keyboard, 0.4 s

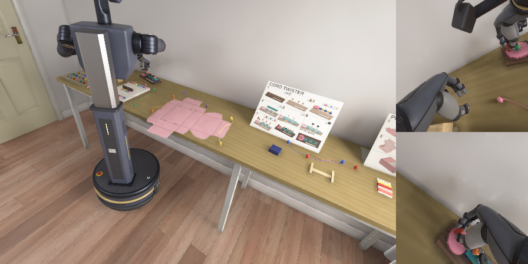R -442 665 1826, 0 100 0, 51 0 86, 8, tips 15 34 124, 24 57 126, 7 57 126, -10 40 62, -21 39 56. L -664 630 1806, 0 100 0, -29 0 -96, 22, tips 15 -28 124, 24 -65 125, 7 -65 125, -10 -40 66, -22 -39 60. Base. Camera 723, 5 59 81, 100 -8 0

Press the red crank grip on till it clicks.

R> a1 s1 x8 ring -1 1 -1 little 0 0 -1
